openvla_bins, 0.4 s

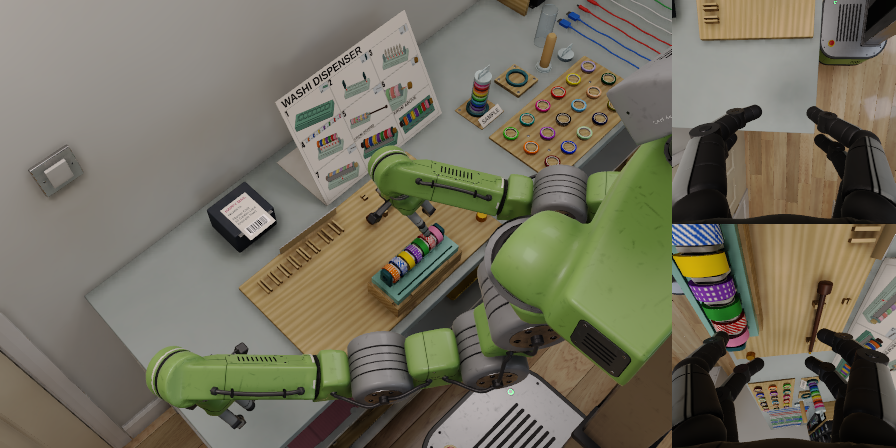R 160 -40 1566, 22 24 95, -70 -64 32, 99, tips 18 -70 146, 18 45 147, -18 33 147, -18 -33 147. L -193 307 1294, 16 32 93, 68 65 -34, 49, tips 18 33 146, 18 -33 147, -18 -66 146, -18 46 147. Base. Camera 1462, -5 -53 -84

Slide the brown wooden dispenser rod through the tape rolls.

97 108 185 108 80 152 201 128 128 128 128 128 128 128 128 128 128 128 128 128 128 128 128 128 128 100 128 128 128 128 128 128 128 128 128 128 128 128 128 128 128
